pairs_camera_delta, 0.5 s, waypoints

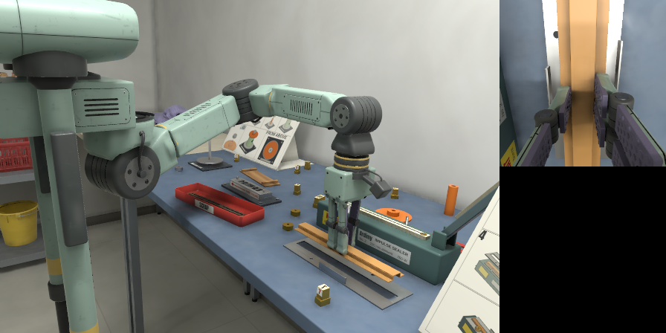R 186 144 749, -2 96 26, -84 13 -53, 22. Base. Camera 1246, 2 -96 -27

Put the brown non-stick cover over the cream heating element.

position x=+37 y=-84 z=+15 rotation rx=+0.0 ry=+0.0 rz=+0.1 grip=-4 | base forward=+0 left=+0 turn_left=+0.0
